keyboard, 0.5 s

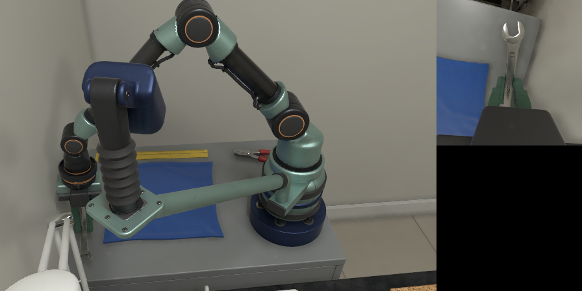R -269 678 584, -10 100 -2, -97 -10 -24, 13. Camera 728, 2 61 79, 100 -3 0

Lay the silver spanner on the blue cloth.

> d15 r12 w50 k1 e10 x13
